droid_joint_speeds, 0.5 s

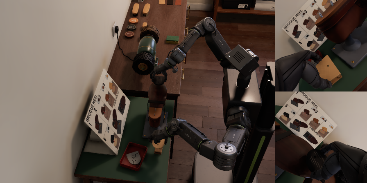R joints 140 31 -118 110 94 -66 75, 503 -81 219, 0 0 -100, 100 0 0, 62, tips 13 4 105, 19 79 107, 5 78 105, -8 36 47, -18 35 43. L joints -37 112 36 129 69 -53 60, 469 265 79, 1 0 -100, -100 10 -1, 62, tips 13 -3 105, 20 -78 105, 5 -78 105, -8 -34 49, -18 -34 44. Torso joints 567. Base. Camera 399 1323 1461, 12 -71 -69, -99 -14 -2

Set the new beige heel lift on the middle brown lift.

[0.00, 0.00, 0.00, 0.00, 0.00, 0.00, 0.00, 0.43, -0.002, 0.000, 0.000, 0.000, 0.000, 0.000, 0.000, 0.000, 0.000, 0.000, 0.000, 0.000, 0.000, 0.000, 0.000, 0.23, 0.26, 0.32, -0.25, 0.60, -0.29, -0.16, 0.41, 0.000, 0.000, 0.000, 0.000, 0.000, 0.000, 0.000, 0.000, 0.000, 0.000, -0.002, -0.003, -0.001, -0.002, -0.002, -0.001, 0.000, 0.000, 0.000]
